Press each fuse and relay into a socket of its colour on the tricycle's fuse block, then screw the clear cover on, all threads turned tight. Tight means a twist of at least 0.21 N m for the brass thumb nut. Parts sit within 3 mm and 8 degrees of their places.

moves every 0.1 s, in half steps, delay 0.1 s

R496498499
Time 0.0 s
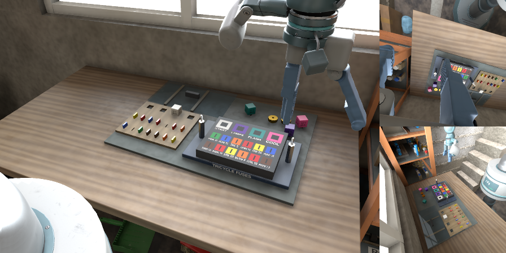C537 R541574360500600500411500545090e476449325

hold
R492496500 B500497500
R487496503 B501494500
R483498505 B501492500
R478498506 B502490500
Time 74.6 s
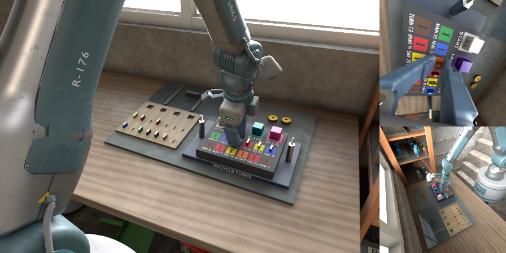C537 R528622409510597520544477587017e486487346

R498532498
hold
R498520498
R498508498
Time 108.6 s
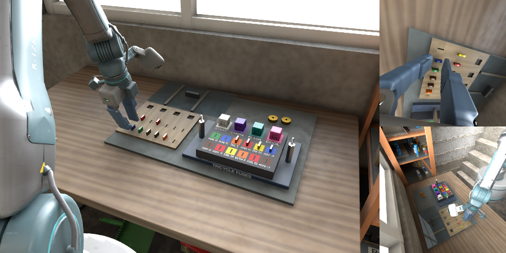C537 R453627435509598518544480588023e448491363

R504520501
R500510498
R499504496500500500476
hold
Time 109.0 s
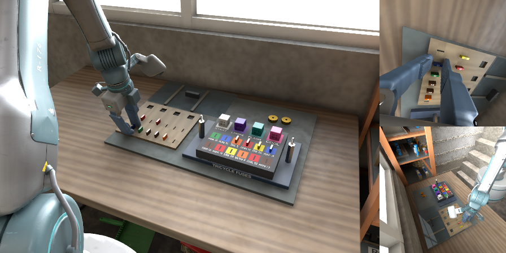C537 R453631436509598518545480587023e448493365

hold
hold
R501494496
R501478496
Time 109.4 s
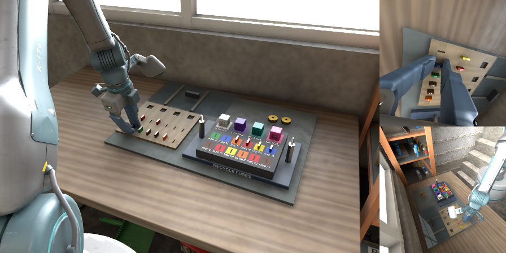C537 R453631436509598518544480587017e448493365

R503454496
R514426493
R531408488
R562408476
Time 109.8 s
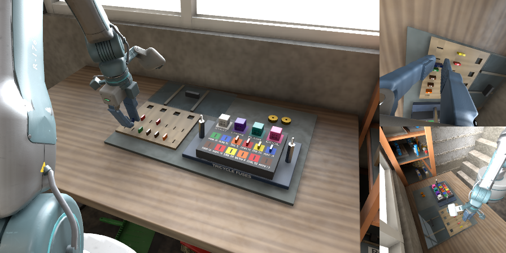C537 R455620435509598518544480587017e450486357

R591420464
R615444457500500498500
R624466452
R627484451500500498500
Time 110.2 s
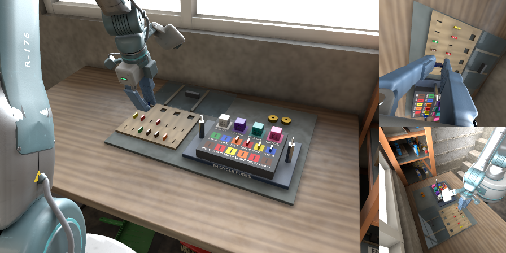C537 R474606428509598518544480587017e459480345

R629496449
R629504449
R626510453
R613522456502502498500
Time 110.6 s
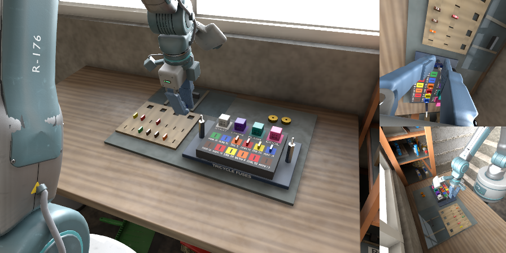C537 R501606419509598518544480587017e470479341

R598534463503500496500
R569544471
R544548483
R520546490
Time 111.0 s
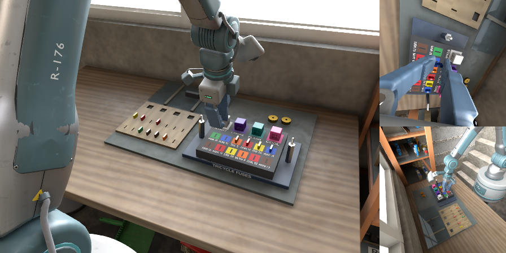C537 R519613412509598520544478587017e479483343

R509536496
R500518498
hold
hold
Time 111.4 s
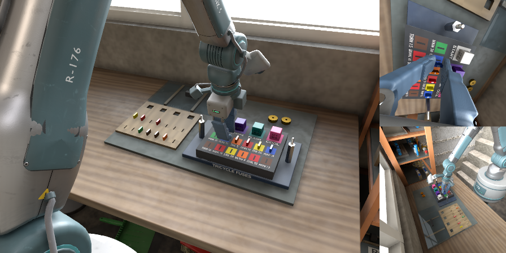C537 R521620412510598520544478587017e481485346

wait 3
R498498500
R496498501
hold
hold
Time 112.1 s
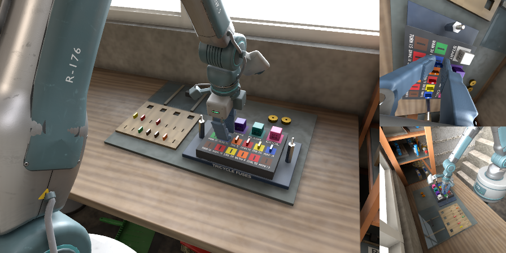C537 R520620412510598520544478587017e481485346

hold
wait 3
R498502498
R498504498
R498506498
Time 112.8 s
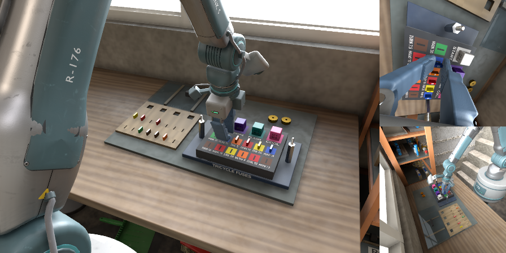C537 R520621412510598520544478587017e481486346

R498508500
R498516498
R498524498
R498532498
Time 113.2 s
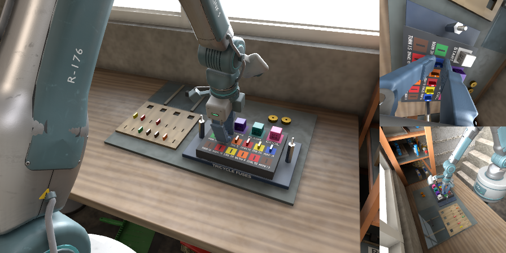C537 R520622412510597520544478587017e482486347

R498538498
hold
hold
R498520498
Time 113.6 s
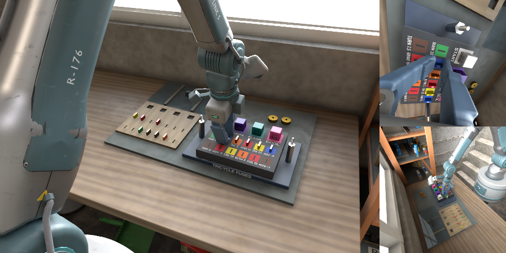C537 R520623412511597520544477587017e482487348

R498508498
R498500498
R498494498
R498492498
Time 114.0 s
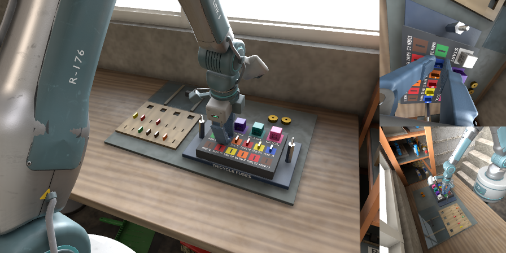C537 R520623412510598520544478587017e482487348

hold
hold
R498492498500500500510
R498492498500500500506
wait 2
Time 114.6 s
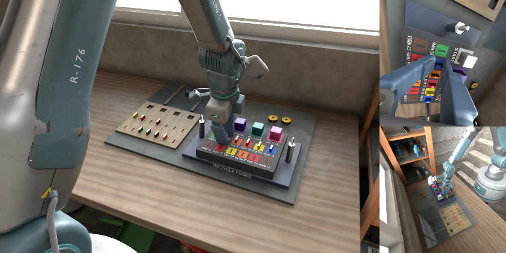C537 R521622412510597520544477587024e482486347

R496486497
R493464494
R474442499
R443432507
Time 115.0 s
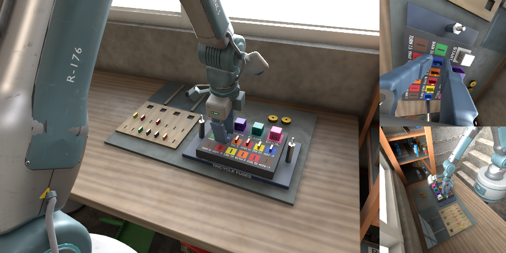C537 R520618412510597520544478587023e479483343

R410440520
R386456529498500502500
R374476535
R371488539
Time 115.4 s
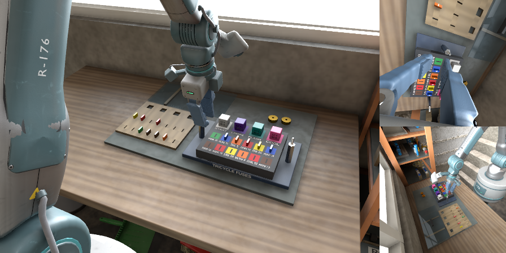C537 R501607416510598519544478587023e466478340

R371500541
R371510543500500502500
R379524540
R394540539
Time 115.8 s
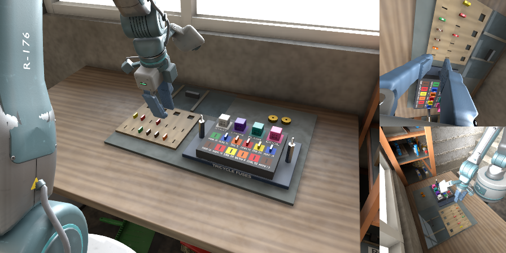C537 R474608424510598518544479587023e456479345

R419554534500500502500
R447562528
R474560519
R492550511
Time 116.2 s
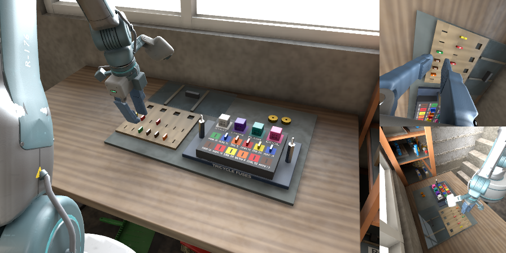C537 R459619431510598518544480587023e451486356

R499532504
R500512500500500502500
hold
R500498498
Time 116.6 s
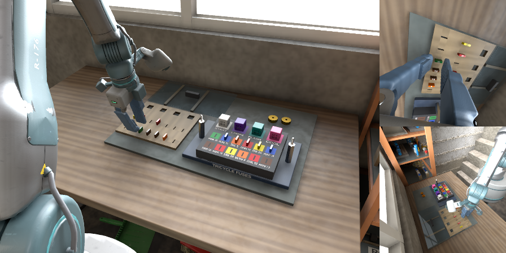C537 R459625432509598517545481587023e451489359

hold
hold
hold
R503496496
hold
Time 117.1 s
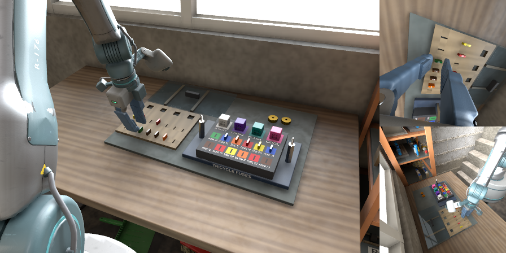C537 R459625432509598517545481587023e451489360

hold
hold
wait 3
R504512501
R505526503
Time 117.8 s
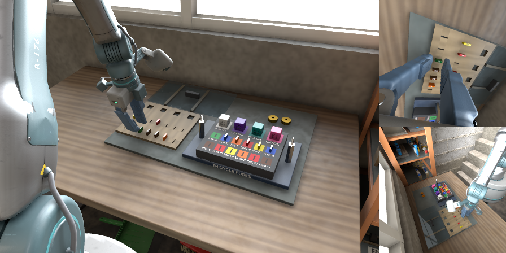C537 R459625432509598517544481587023e452489360

R504528503
R502518500
R501510496
R501504496502500500477
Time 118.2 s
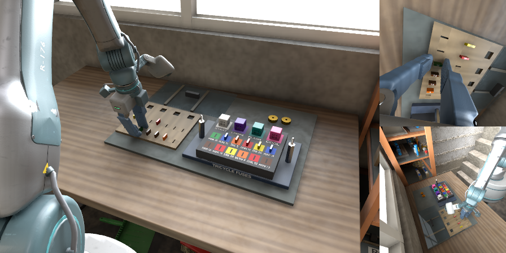C537 R460631433509598517545481587023e452492363

hold
hold
hold
hold
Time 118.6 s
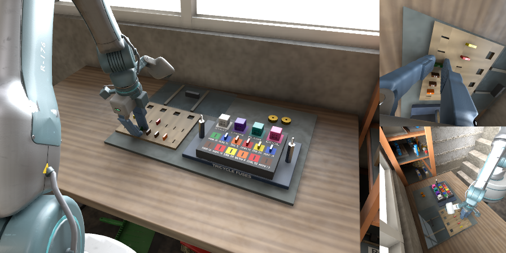C537 R460631433509598518545480587017e452492363

hold
R501494496
R501480496
R501460496
R507434495
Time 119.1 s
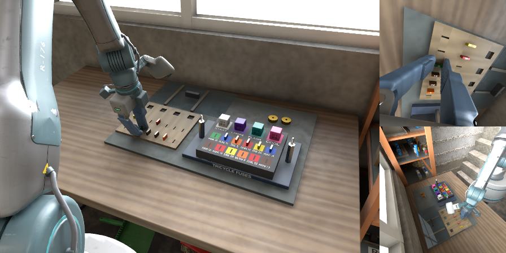C537 R460629432509598518545480587017e452490361

R516416493
R540404486
R566406477
R592426468
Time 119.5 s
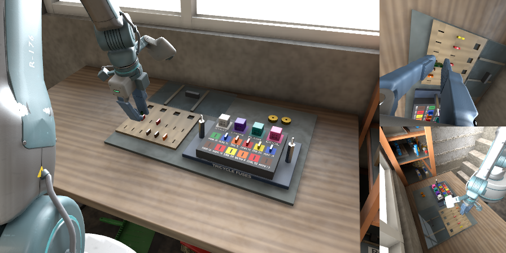C537 R465612431509598518544480587017e455481349

R608450463500500498500
R617476459
R617492457
R617508457500500498500
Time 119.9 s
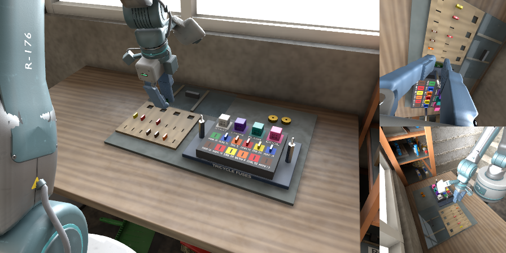C537 R487603424509598518544480587017e464478342

R611520460
R595536465
R575546473
R549552482503500496500
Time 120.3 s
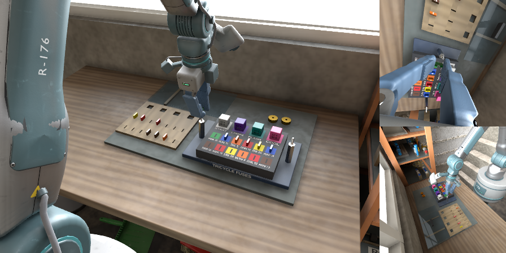C537 R509608417509598519544479587017e473481343

R527552489
R509542494
R502530498
R498516498
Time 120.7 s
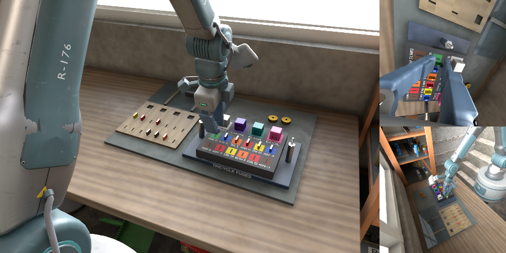C537 R514618415510597520544478587017e478485347

hold
hold
hold
hold
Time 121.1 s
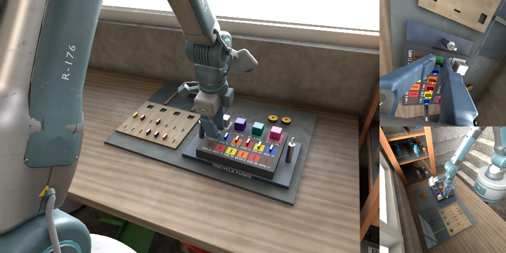C537 R514620415510597520544478587017e478485347

hold
R498498500
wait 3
R498500500
R496504499
R498506500
R498508498
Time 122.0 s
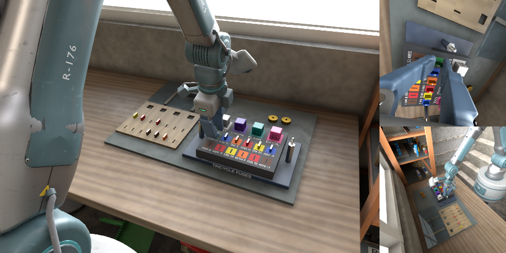C537 R514621415510597520544478587017e478485348

R500516498
R500528498
R500538498
R498546498
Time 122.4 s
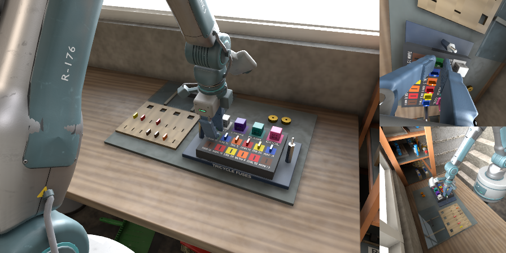C537 R514621416510597520544478587017e478486349

R499546496
R497542495
R497532495
R497520495
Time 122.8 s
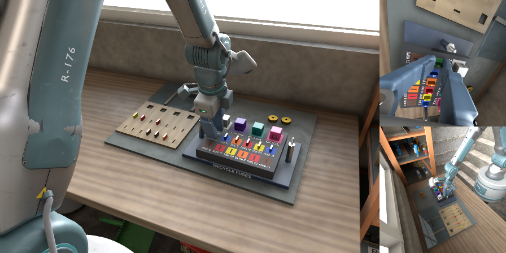C537 R514621416511597520544477587017e478486349

R497512495
R497506495
R497504495
hold
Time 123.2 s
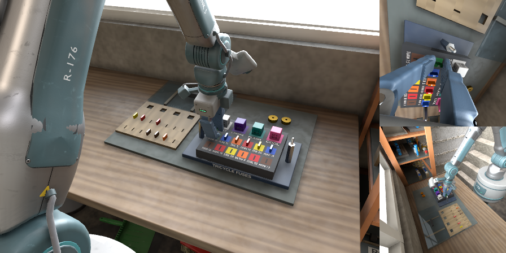C537 R514621416510597520544478587017e478486349

hold
R497498495
R497494495
R499488496
R499484496
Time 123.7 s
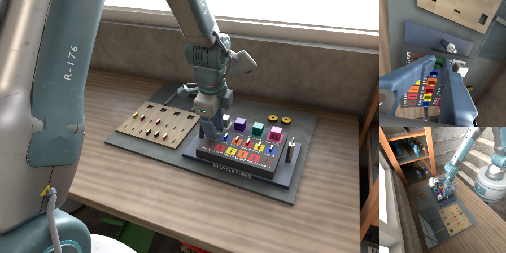C537 R514621416510597520544478587017e478485348

hold
hold
hold
hold
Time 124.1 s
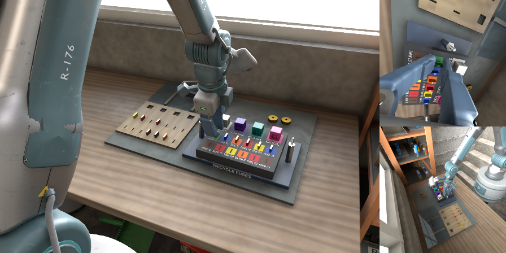C537 R514619415510597520544478587017e477485347

R498502500
R498508500
R498510500
R498508498
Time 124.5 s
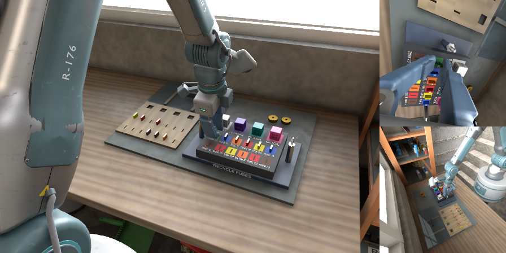C537 R514621416510597520544478587017e478486348

R498516498
R498528498
R498536498
R498544498
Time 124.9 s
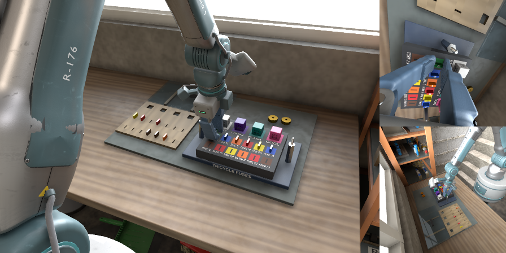C537 R514622416511597520544477587017e479486350

R498544498
R496536497
R496522497
R496508497
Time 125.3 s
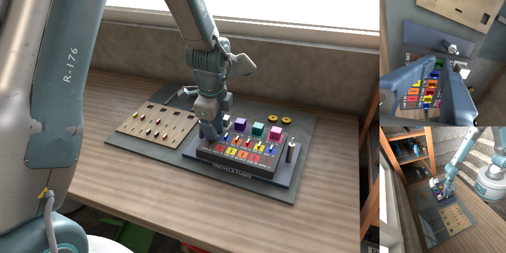C537 R514623416511597520544477587017e479487350

R496500497
R496494497
R496492497
hold
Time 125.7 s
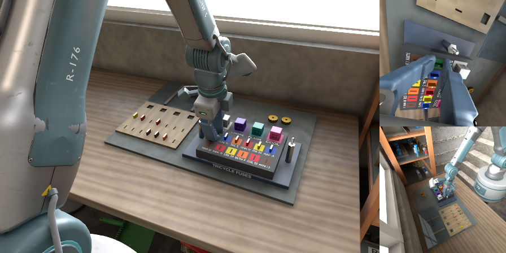C537 R514623416510597520544477587017e478486349

hold
R496492497500500500510
R496492497500500500506
hold
hold
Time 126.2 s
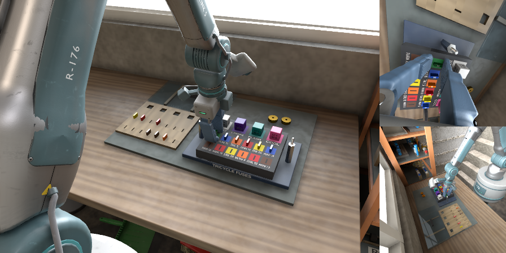C537 R514622416510597520544477587023e478486349

R497484495
R495462493
R481436494
R458418497
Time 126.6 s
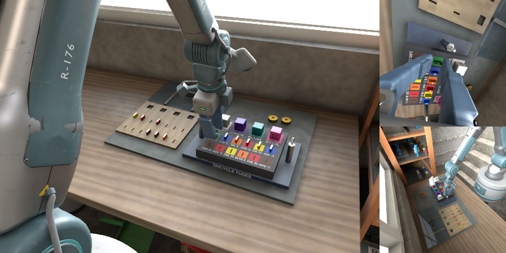C537 R512616415510597520544477587023e475483345

R427422505498500502500
R397444515
R379474524
R372500528
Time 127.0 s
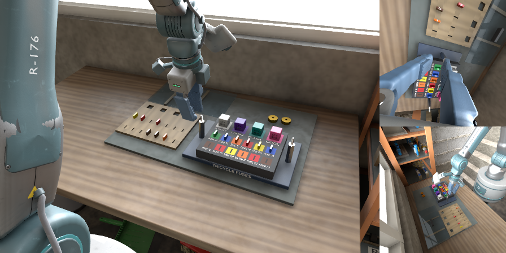C537 R493604417510598519544478587023e464477339

R384526529500500502500
R406552530
R435568527498500502500
R463574521
